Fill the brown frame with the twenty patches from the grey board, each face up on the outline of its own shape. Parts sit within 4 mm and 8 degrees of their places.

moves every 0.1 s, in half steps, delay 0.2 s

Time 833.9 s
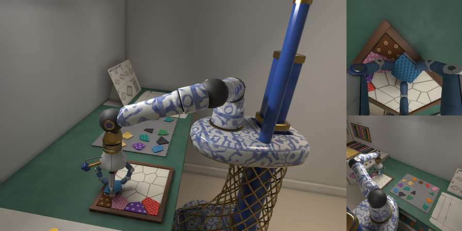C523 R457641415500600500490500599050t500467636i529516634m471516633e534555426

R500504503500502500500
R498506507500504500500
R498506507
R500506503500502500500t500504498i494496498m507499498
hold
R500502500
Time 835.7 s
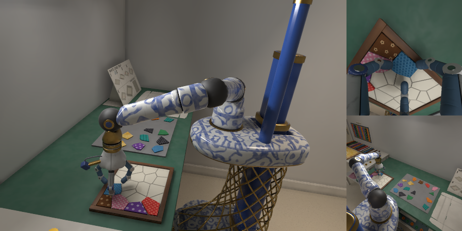C523 R456640416500600500492500600055t500465638i532517637m470518636e534554426

R493488579498432501500t500499500i499500500e487468516
R492490593498418501500i499500500e481462524
R493492600500410500500e476460531
R493496600500408500500e471462534
R491500601498406501500e467466538
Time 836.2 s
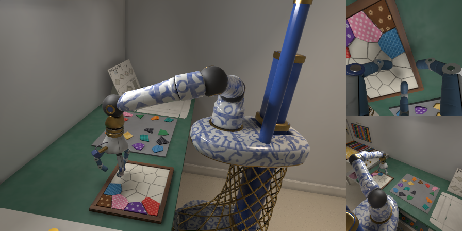C523 R455635433500600500443500582056t500464637i532518638m469518637e532545430

R491502601498406501500
R491506601498408501500
R491512601500408503500
R491514601500408503500e458482553
R493514597501412502500
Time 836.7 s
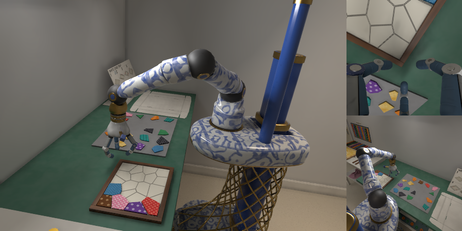C523 R453636462500600499400500507056t500464637i532518638m469518637e522535442

R492514587501420502500
R493512576498430501500
R496510558500446500500
R498508538501464502500
R498504520501480502500e492502509
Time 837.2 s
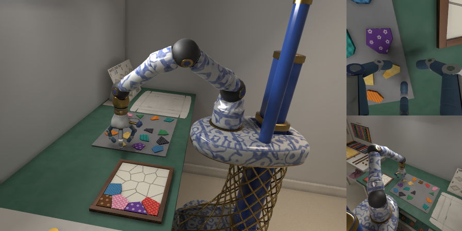C523 R451640487500600499425500433056t500464637i531518638m469518637e511530459

R498502510500492500500e496506501
hold
R501500502500500500500
hold
hold
